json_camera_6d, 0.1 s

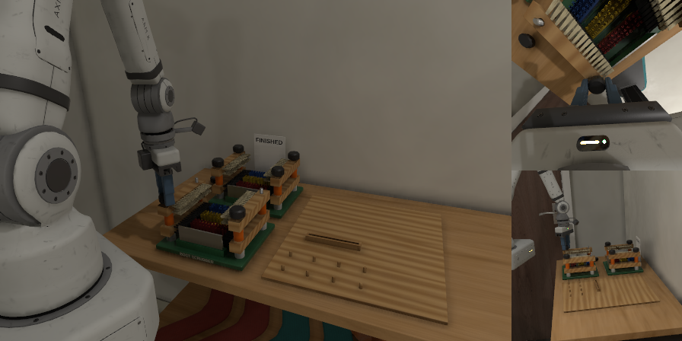R -198 57 837, 3 92 38, 51 31 -80, 30. Camera 491, -2 -93 -38
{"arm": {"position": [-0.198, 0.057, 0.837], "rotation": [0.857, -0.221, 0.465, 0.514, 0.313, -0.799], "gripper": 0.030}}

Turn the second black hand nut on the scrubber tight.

{"arm": {"position": [-0.200, 0.058, 0.837], "rotation": [0.998, -0.044, 0.047, 0.060, 0.382, -0.922], "gripper": 0.000}}
